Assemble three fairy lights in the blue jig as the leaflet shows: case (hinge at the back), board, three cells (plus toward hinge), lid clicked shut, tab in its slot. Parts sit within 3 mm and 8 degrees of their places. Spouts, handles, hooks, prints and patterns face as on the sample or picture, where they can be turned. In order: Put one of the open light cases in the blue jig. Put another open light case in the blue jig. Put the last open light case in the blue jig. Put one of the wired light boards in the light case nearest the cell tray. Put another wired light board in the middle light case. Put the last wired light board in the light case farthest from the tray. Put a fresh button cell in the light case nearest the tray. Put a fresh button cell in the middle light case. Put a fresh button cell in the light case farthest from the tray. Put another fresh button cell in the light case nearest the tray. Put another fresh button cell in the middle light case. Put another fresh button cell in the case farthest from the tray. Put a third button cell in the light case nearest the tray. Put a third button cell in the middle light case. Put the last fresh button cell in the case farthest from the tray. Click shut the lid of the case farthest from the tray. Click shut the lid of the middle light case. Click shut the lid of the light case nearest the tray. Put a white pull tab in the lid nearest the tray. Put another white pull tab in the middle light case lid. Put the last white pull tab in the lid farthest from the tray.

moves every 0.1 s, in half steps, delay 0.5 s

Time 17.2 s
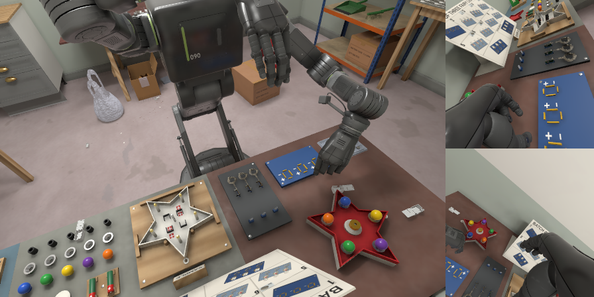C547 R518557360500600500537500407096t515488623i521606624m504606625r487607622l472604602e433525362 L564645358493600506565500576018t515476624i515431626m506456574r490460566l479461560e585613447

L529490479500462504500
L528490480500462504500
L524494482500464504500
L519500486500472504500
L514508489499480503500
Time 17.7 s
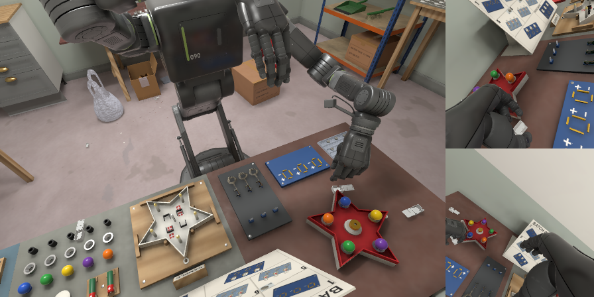C547 R518557360500600500537500407096t515488623i521606624m504606625r487607622l472604602e433525362 L573643351485599505531500595018t515476624i515431626m506456574r490460566l479461560e585613446

L506514494500488500500
L502518499500494500500
L498514501
L498508501
hold
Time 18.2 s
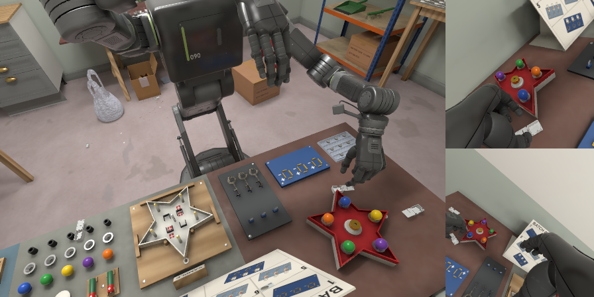C547 R518557360500600500537500407096t515488623i521606624m504606625r487607622l472604602e433525362 L579642346479598500501500600018t515476624i515430626m506456574r490460566l479461560e585613445

L498500501
hold
hold
hold
L496504500
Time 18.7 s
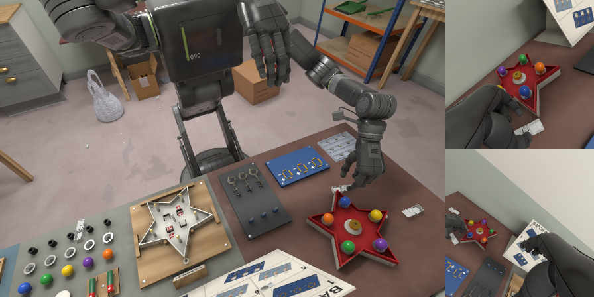C547 R518557360500600500537500407096t515488623i521606624m504606625r487607622l472604602e433525362 L580646345479598499497500600018t515476624i515430626m506456574r490460566l479461560e584614446

L496512500
L497522502500502500500
L497526502
L497526502
L498522501
L498514501
L497506499
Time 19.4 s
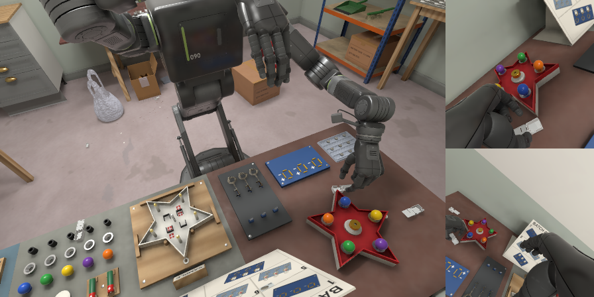C547 R518557360500600500537500407096t515488623i521606624m504606625r487607622l472604602e433525362 L580648345479598499497500600018t515476624i515430626m506456574r490460566l479461560e583615446

hold
hold
hold
Lt500495500i500507500
hold
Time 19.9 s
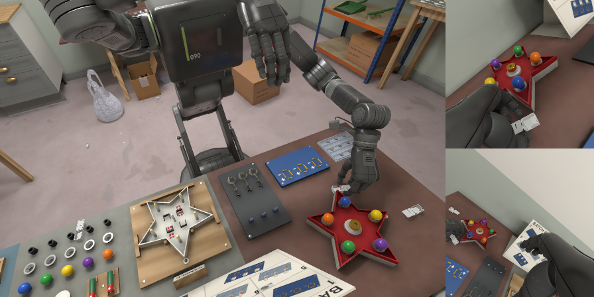C547 R518557360500600500537500407096t515488623i521606624m504606625r487607622l472604602e433525362 L580654345479598500498500600018t515476624i515430626m506456574r490460566l479461560e582617446

Lt500495500i500507500
Lt500496500i501507500
Lt500496500i501507500
Lt500499500i500504499
Lt501494498i501507497m500500499r500500498l500500498
Li501506497m500500497r500500497
L498496501t501491498i501507498l501500497
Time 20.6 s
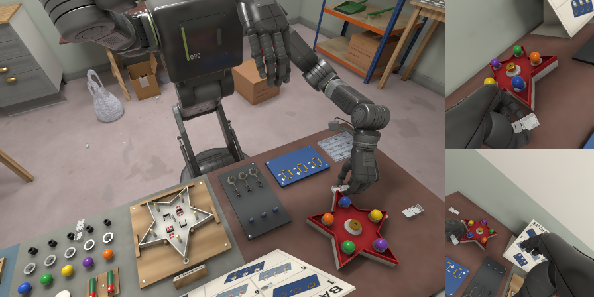C547 R518557360500600500537500407096t515488623i521606624m504606625r487607622l472604602e433525362 L580655345479598499498500600011t515472624i515436626m506456574r490460566l479461560e582617446

L497490502m500500497r500500497
L497476502m500500497r500500497l501499497
L498464501
L498456501500502500500i501508498m500500497r499499498
L495456503500504500500
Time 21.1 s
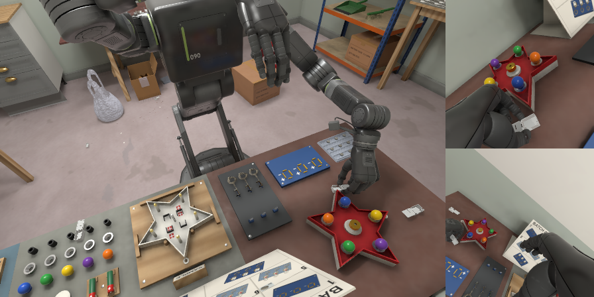C547 R518557360500600500537500407096t515488623i521606624m504606625r487607622l472604602e433525362 L580654345479598499498500600008t515471624i516440625m507456573r490460564l479461558e582617446

L492462505500510500500m500500498r499499499l500499499
L485470510500518500500
L478482514500528500500
L473492517500534500500
L471496518500538500500
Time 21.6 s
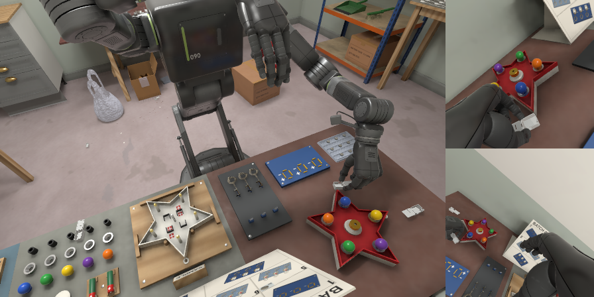C547 R518557360500600500537500407096t515488623i521606624m504606625r487607622l472604602e433525362 L580648345479598500498500600008t515470625i515440626m507456569r490459560l479460555e583615446

L470498519500540500500
L468498520500540500500
L468498520500540500500
L470498519500538500500
L470500519500538500500
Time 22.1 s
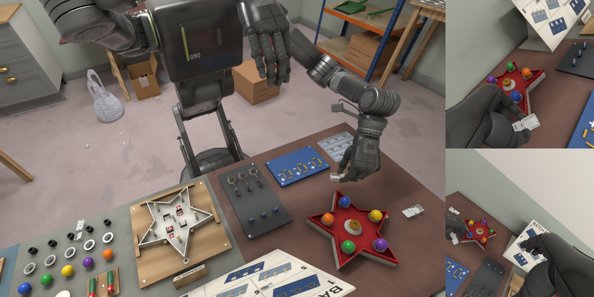C547 R518557360500600500537500407096t515488623i521606624m504606625r487607622l472604602e433525362 L576642348479598504517500598008t515470625i515440626m507456567r490459560l479459554e585613445

L470498519500540500500
L470498519500540500500
L470498519502538499500
L470498519502538499500
L470498519500538500500
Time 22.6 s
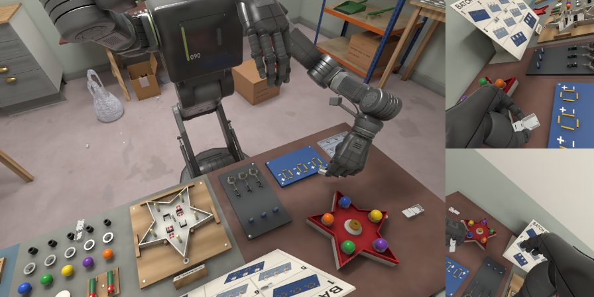C547 R518557360500600500537500407096t515488623i521606624m504606625r487607622l472604602e433525362 L568642354482598510551500586008t515470625i515440626m507456567r490459560l479459554e584612443

L470500519501536502500
L473504517501532502500
L478510514500526500500
L485514510500518500500
L492518505
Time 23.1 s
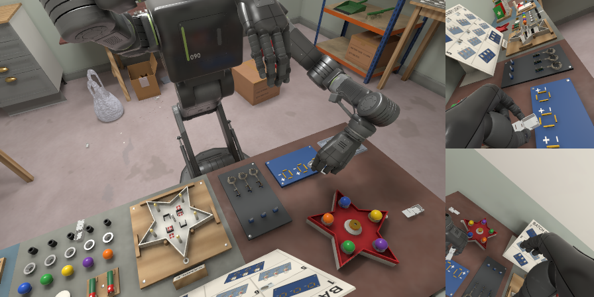C547 R518557360500600500537500407096t515488623i521606624m504606625r487607622l472604602e433525362 L561643359488598516578500562008t515470625i515440626m507456567r490459560l479459554e583611438

L495518503500504500500
L497514502
L498506501
hold
hold
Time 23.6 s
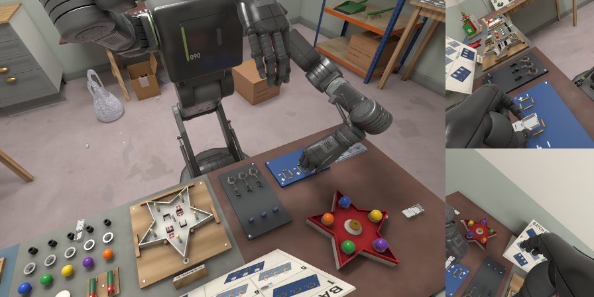C547 R518557360500600500537500407096t515488623i521606624m504606625r487607622l472604602e434525362 L555645363492598519592500539008t515470625i515440626m507456567r490459560l479459554e580611435

hold
L498500501501498497500
L498502501
L498506501501498497500
L498508501
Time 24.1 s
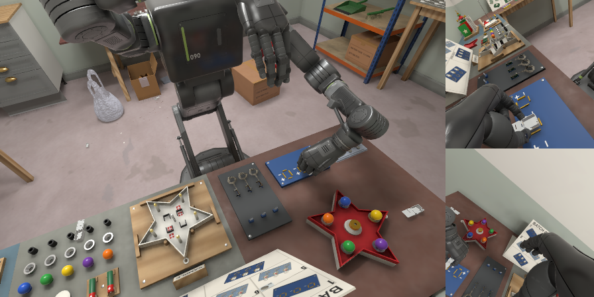C547 R518557360500600500537500407096t515488623i521606624m504606625r487607622l472604602e434525362 L555649363492598519593500537008t515470625i515440626m507456567r490459560l479459554e580612435

L498508501499498498500
L498508501
L498504501
L498502501
hold
hold
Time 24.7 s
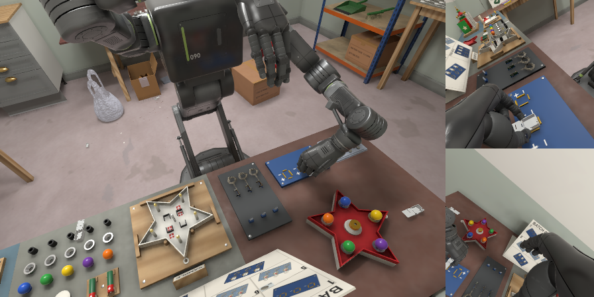C547 R518557360500600500537500407096t515488623i521606624m504606625r487607622l472604602e434525362 L555650363493598520592498539008t515470625i515440626m507456567r490459560l479459554e579612435

Lt501494499i501506499
Lt500498500i500502500
Lt500501500i500499500
Lt500501500
Lt500502500i500498500
Lt500502500i500497500
Lt500505499i499493499m500500501r500500501l500500501
Li499492499m500500502r500500502
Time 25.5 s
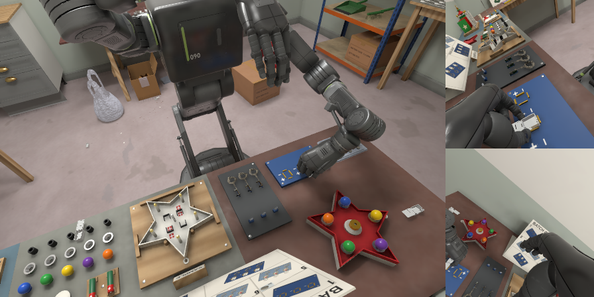C547 R518557360500600500537500407096t515488623i521606624m504606625r487607622l472604602e434525362 L555652363494598519592498539010t515472625i515439626m507456567r490459560l479459554e579613436

Lt500502500r500499503l500500503
Li500498500m500500502r500499503l500500502
Lm500500502r500500502
L498492501r500500502l500500502
L498484501m499500502
L497472499m499500502r500500502
L496462500m500500502r500501501l501501501
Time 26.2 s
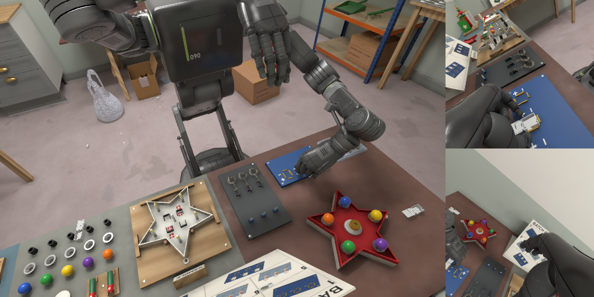C547 R518557360500600500537500407096t515488623i521606624m504606625r487607622l472604602e434525362 L555652363494598519592498539019t515476624i515430625m507456568r490459561l478459555e579613436

L497454502m500500502r500501501
L498450501m500500502
L500446500m500500502r500501501l500501501
L502450499500498500500
L510458494499492498500
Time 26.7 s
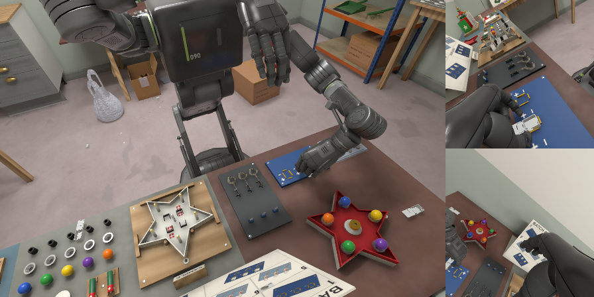C547 R518557360500600500537500407096t515488623i521606624m504606625r487607622l472604602e434525362 L555649363494598519592498539018t515476625i515430626m506456571r490458564l478459558e580612436

L521468489496484498500m500500501
L539478483493476497500
L549488476492470495500
L554496473492464495500
L557498471491462494500
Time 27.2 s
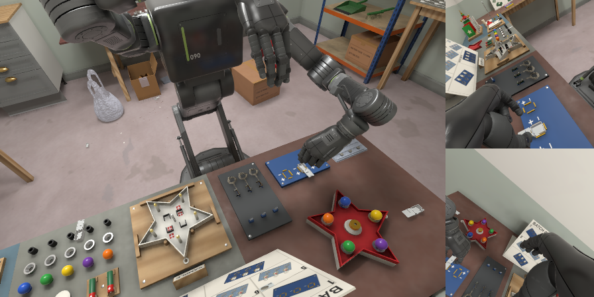C547 R518557360500600500537500407096t515488623i521606624m504606625r487607622l472604602e434525362 L556636363494598519592498540018t515476625i515430626m506456573r490460566l478461560e582608434

L558500473491462494500
L557498471492464491500
L557498471492462491500
L555498470492462491500
L556500472494462490500
